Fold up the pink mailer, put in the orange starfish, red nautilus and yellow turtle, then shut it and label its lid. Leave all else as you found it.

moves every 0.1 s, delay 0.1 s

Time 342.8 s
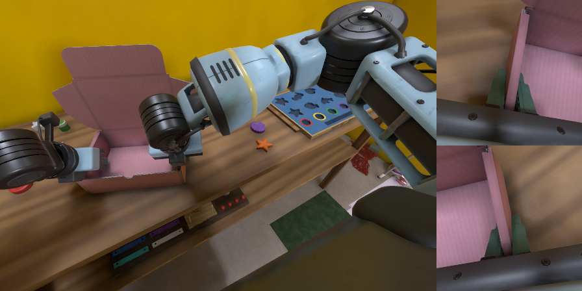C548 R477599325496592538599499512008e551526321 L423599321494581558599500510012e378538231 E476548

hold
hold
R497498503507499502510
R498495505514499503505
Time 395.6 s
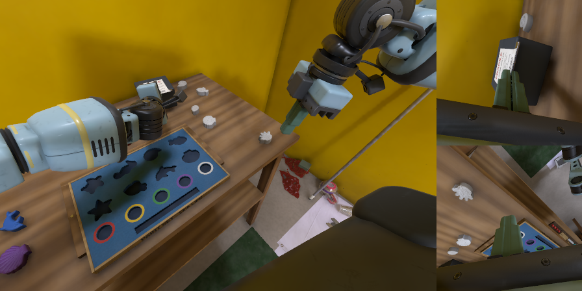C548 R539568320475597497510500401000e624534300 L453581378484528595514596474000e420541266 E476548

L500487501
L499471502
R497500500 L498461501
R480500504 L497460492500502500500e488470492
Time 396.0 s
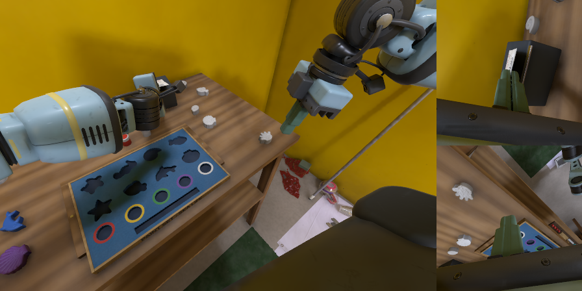C549 R538568320475597497510500401000e624534300 L453573379484529594515595473000e420537266 E476548

R461501508 L495467480500504500500
R450502510 L493481465500506500500
R450502510 L492494454500508500500
R451501510 L493499450500509500500
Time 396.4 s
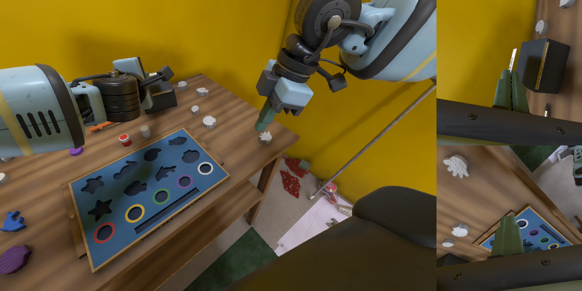C549 R522569324475597497511499401000e612533309 L451562368491529595513595472000e410526260 E476548

R451501510 L493501449500509500500e459494466
R451502510 L493502449500510500500e461495463
R451501510e455494515 L492503449500510500500e464499462
R452501510e454493511 L492502449500510500500e467500460
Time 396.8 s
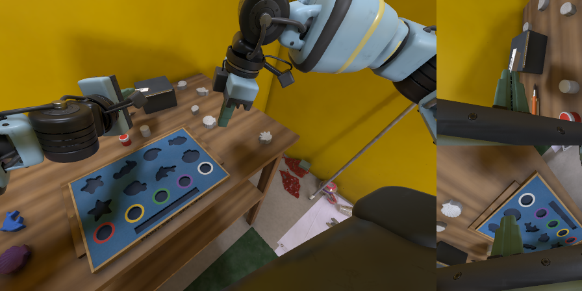C549 R501570328475597497511499401000e592532318 L447562346504529596509595470000e392523245 E476548

R452501510 L493502449500510500500e470500458
R452502510 L493503449500510500500
R451501510 L494502452500509500500
R451501510501499501500 L496501470500506500500
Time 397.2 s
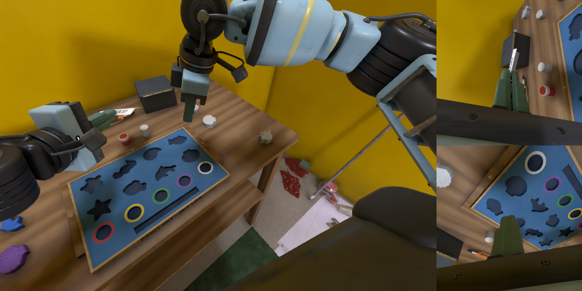C549 R480569332475597497510499401000e572530322 L444562324517529594505595470000e379523227 E476548

R455502509 L499501489
R473501506 L500501500
R491500503
hold
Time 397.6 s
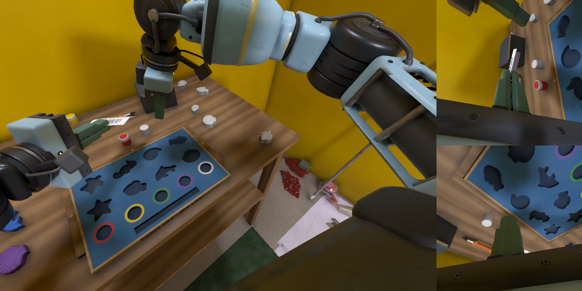C549 R465570335474597497511500401000e554529321 L444562318521529593504595470000e375525219 E476548

hold
hold
B500502500
B499504501
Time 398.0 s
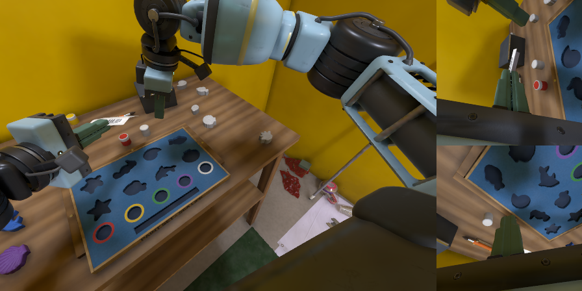C549 R465570335474597497511500401000e554529321 L444562319521529593504595469000e375525219 E476548

B498507501
B497509502
B496512502
B495515502
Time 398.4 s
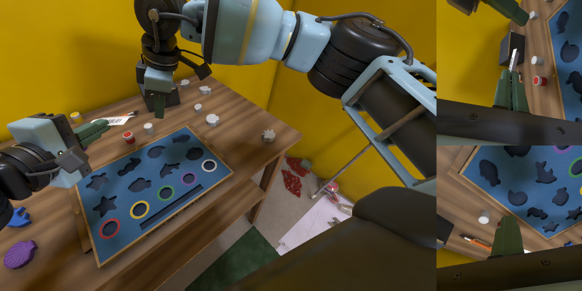C549 R465570335474597497511500401000e555529322 L444562319521529593504595469000e376525220 E476548

B494517503
B494520504
B493522504
B492524504
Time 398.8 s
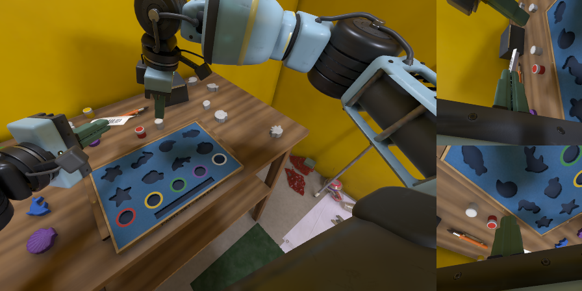C548 R465570335474596497511500401000e555529322 L444562319521529593504595470000e376525220 E476548

B492526504
B491529505
B490531505
B490532505
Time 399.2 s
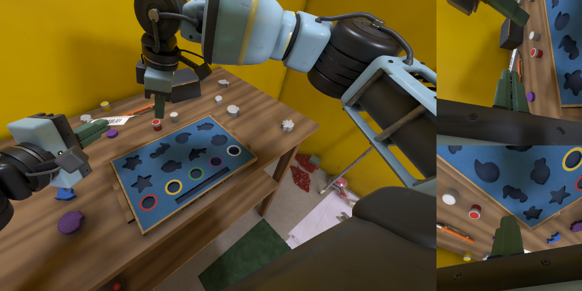C549 R465570335474596497511500401000e556529322 L444562319521529593504595469000e376525221 E476548

B490534506
B489535506
B488536506
B488537506
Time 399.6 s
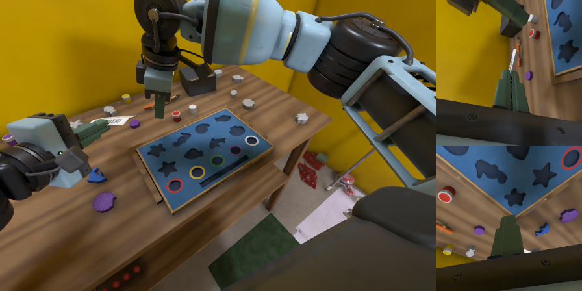C549 R465570335474597497511500401000e556529323 L444562319521529593504595469000e377525221 E476548

B488539507
B487540507
B487540507
R500500499 B487540507
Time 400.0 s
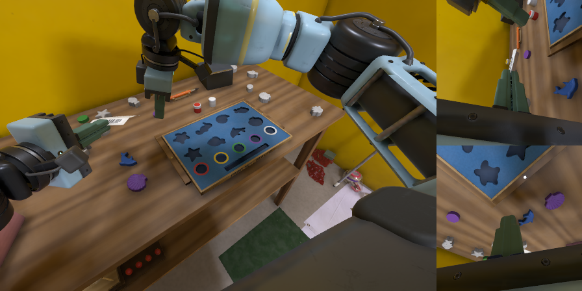C549 R465570335474597497511500401000e556529323 L444562319521529593504595469000e377525221 E476548

B487540507
B487540507
B488540507
B488540507
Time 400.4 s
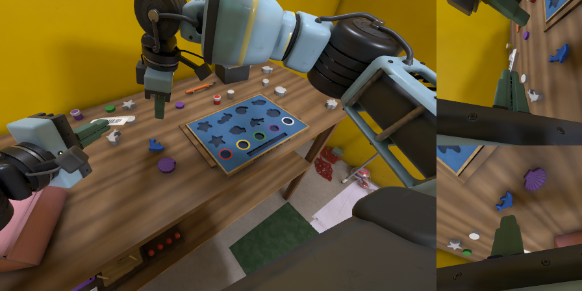C548 R465570335474597497511500401000e556529323 L444562319521529593504595470000e377525221 E476548

B487539506
B487538506
B488537506
B489536507
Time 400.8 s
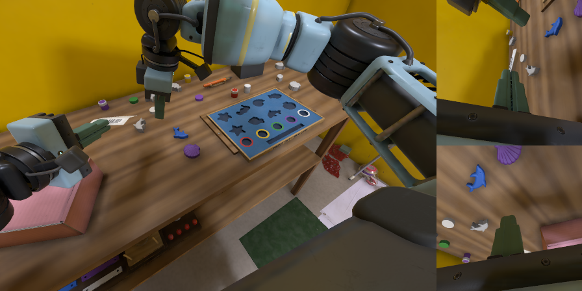C548 R465570335474597497511500401000e556530323 L444562319521529593504595470000e377525221 E476548

B489535506
B489534506
B490532505
B491530505
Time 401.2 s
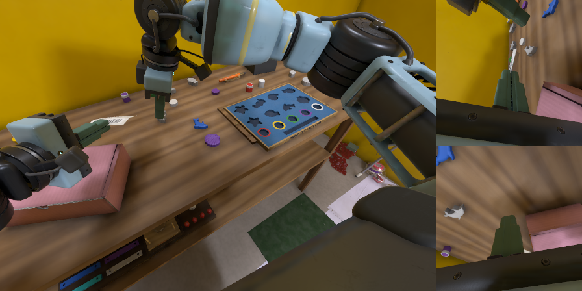C548 R465570335474597497511500401000e556530323 L444562319521529593504595470000e377525221 E476548

B491528505
B492526505
B492524504
B493522503
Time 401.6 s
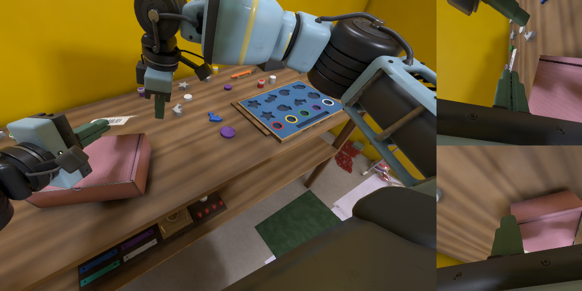C548 R465570335474597497511500401000e555530323 L444562319521529593504595470000e376525221 E476548

B494519503
B495517503
B496514503
B496511502
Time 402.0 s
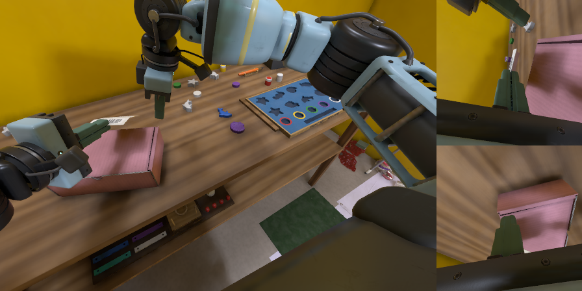C548 R465570335474597497511500401000e555529322 L444562319521529593504595470000e376525220 E476548

B497509501
B498506501
B499503501
hold
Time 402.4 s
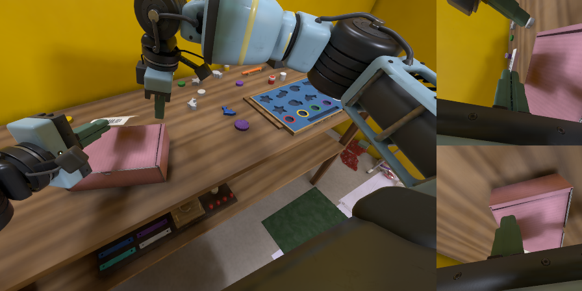C548 R465570335474597497511500401000e554530322 L444562319521529593504595470000e375525220 E476548

hold
hold
hold
R484502497 L501514492
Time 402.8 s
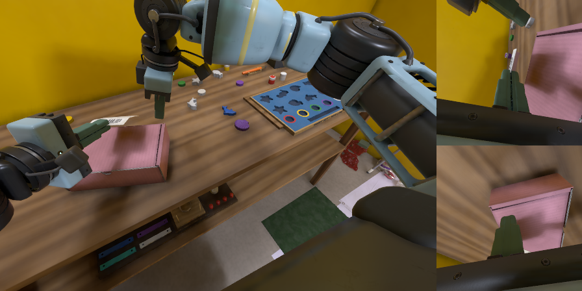C548 R465570335474597497511500401000e554529322 L444562319521529593504595470000e375525219 E476548

R468503495 L502527485
R462506497 L500531485
R465507501 L500527489
R461512500 L502525491
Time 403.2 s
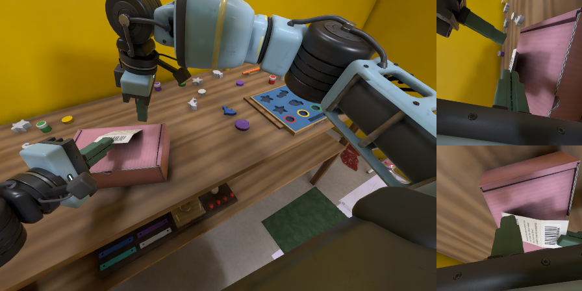C548 R453572334474597497511500401000e544530319 L444572313521529593504595470000e374532218 E476548

R457516498 L501522491e499512499
R469520497 L500513494e499506499
R489520499 L500504498
R500516501
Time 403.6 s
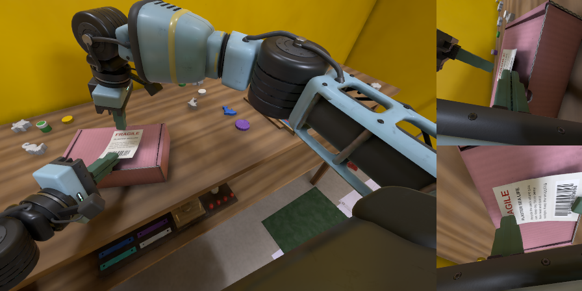C548 R439579333475597497511500401000e527533313 L445580311521529593504595470000e373538218 E476548

R501513501 L501500500500500500514
R500507500
hold
R500504500
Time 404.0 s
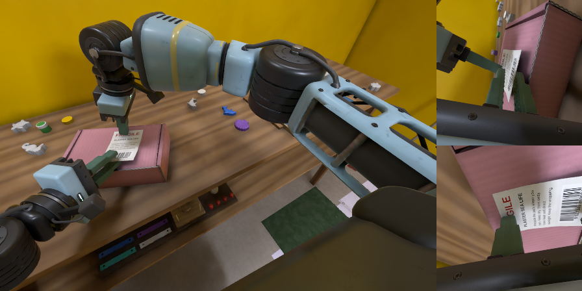C548 R439582333474596497511500401000e527535314 L445580311521529593504595470014e373539218 E476548

L499500499
L498500490
L497500479
L500505474
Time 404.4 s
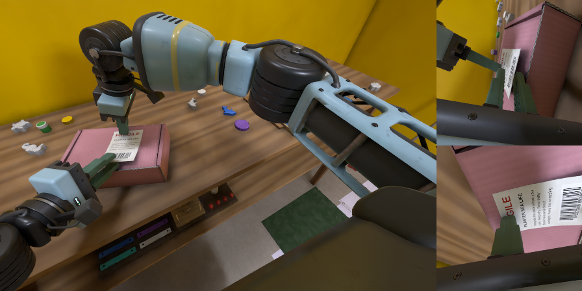C548 R439582333474596497511500401000e527535314 L444579307521529593504595470014e372539216 E476548

L503511476500500500486
L507519488
L508524501e504514513
R500504498 L507519509
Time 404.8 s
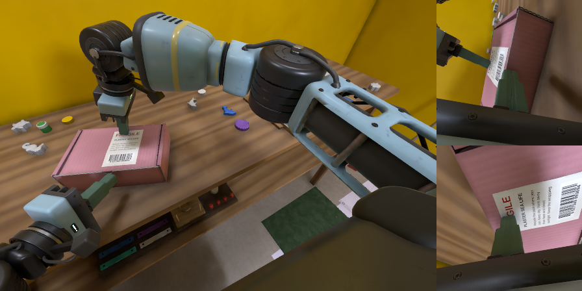C548 R439582333474596497511500401000e527535314 L446585300521529593504595470000e371543211 E476548

R500504494 L503510511
R501504486 L501503507
R502505479 L500501502
R502505476499500499500
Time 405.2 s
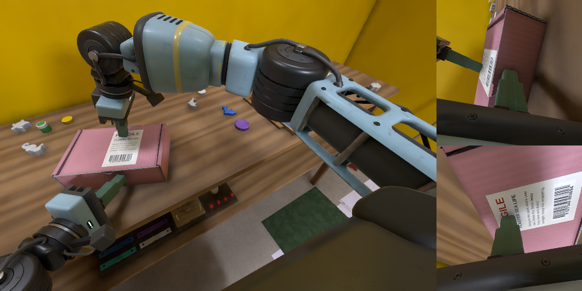C548 R439582330474596498511501401000e528535314 L448589303521529593504595470000e372546216 E476548

R502505475
R502505475
R502505476
R502505476
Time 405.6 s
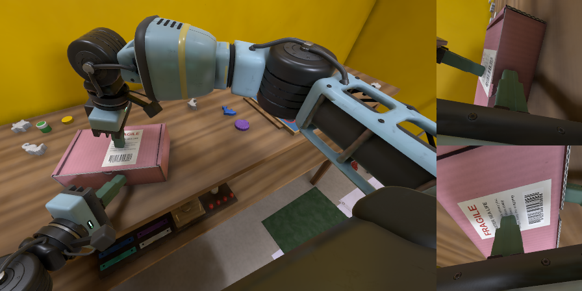C548 R440583321474597498511501401000e531535315 L448589303521529593504595470000e372546216 E476548

R502505475
R502505475
R501504476
R501504483
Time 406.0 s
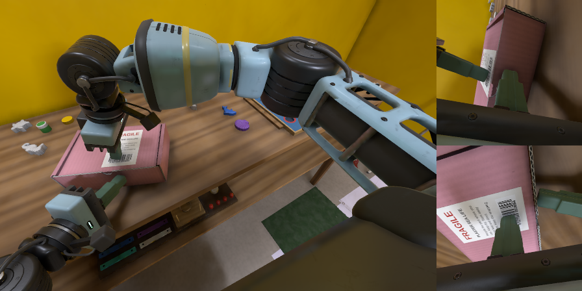C548 R441583312474597499511502401000e533534316 L448589302521529593504595470000e372546216 E476548

R500504492
hold
hold
R503484499499500497500 L501493495
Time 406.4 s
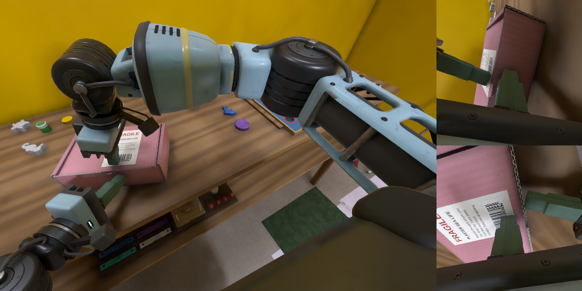C548 R442583309474597498511501401000e532534316 L447589303521529593504595470000e372546216 E476548

R508466500499500495500 L501484489
R521462505500500495500 L501468490
R536474508501500494540e524480506 L500458498499500500500e499467495
R544482511501500494540 L495459514495499501500
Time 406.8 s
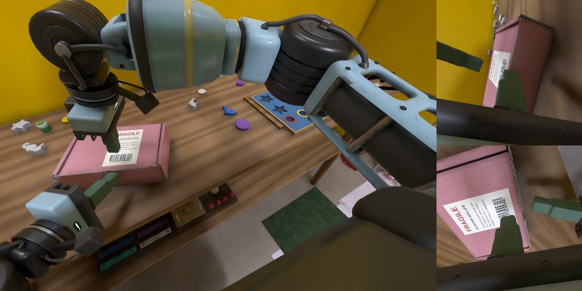C548 R448571311481598498511500401000e534528316 L448579300521529593504595470000e372542214 E476548

R546485511500500494540 L487468526490497502500
R545486511500500494540 L473479529487496502500
R545486511500500494539 L462487526485496502540
R545487510500500494500 L456491522484495502540e503476491
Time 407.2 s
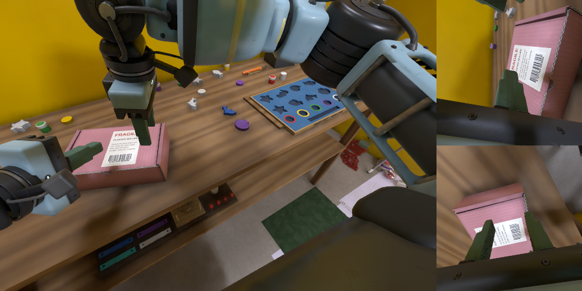C549 R467565315489599499511500401052e548523319 L439567310516543589503590456000e373524214 E476548

R545487510501500494500 L455492519484495502540e503484494
R545487510501500494500 L453494515483495502540e503487496
R542487510500500494500 L452492511482495502539e502493499
R527492506500500496500 L452492505482495502500e499504501
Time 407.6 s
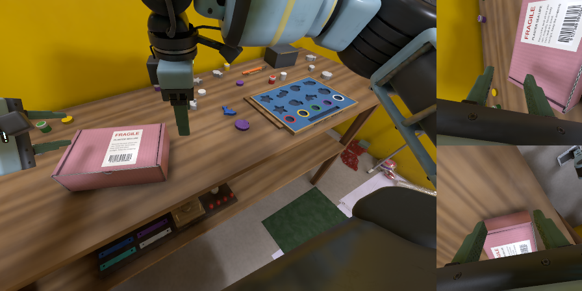C549 R487559320497600500511501401070e562520320 L419564318508563577504577436052e375515211 E476548

R509498502500500498500 L451494499481495502500e499507504
R500500500 L451495493481495502500
L454493487482495503500
L458492480483495503500
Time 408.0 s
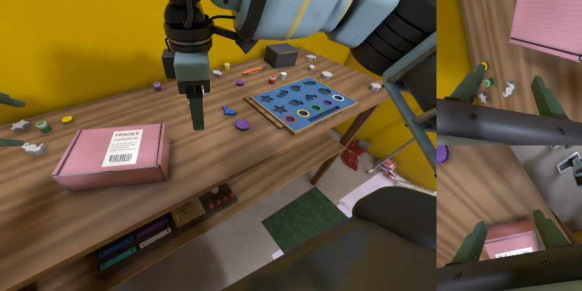C549 R491558321500600500511500401070e567519320 L398561317501582557508557418070e375516211 E476548

L463493476485496502500e499500497
L477496483491498501500e498503497
L491500494496499501500
L499501500
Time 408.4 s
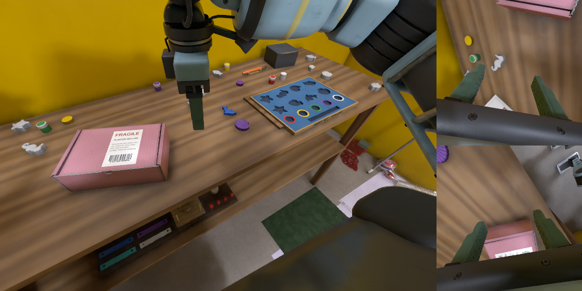C548 R491558321500600500511500401070e567519320 L386558309496591542510542410070e374516210 E476548

hold
hold
hold
hold
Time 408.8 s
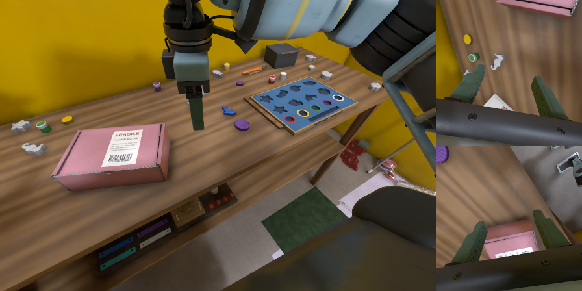C548 R491558321500600500511500401070e567519320 L385558309495591542510542410070e374516211 E476548

hold
hold
hold
hold
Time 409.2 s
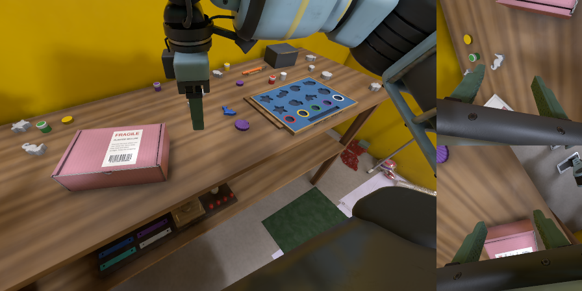C548 R491558321500600500511500401070e567519320 L385558309495591542510542410070e374516211 E476548

hold
hold
hold
hold
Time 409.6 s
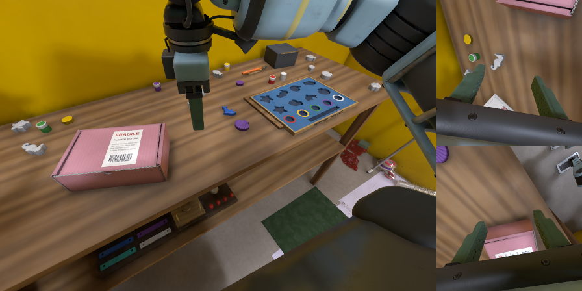C548 R491558321500600500511500401070e567519320 L385558309495591542510542410070e374516211 E476548

done
